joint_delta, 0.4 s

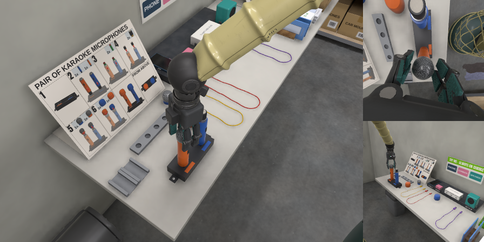R joints 139 -7 44 100 148 48 155, 632 191 188, 2 1 -100, -100 7 -2, 54. Torso joints 638. Base. Camera 287 469 815, 49 -38 -79, -61 -79 1

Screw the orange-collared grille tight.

R429564582500359562115500 B500500500
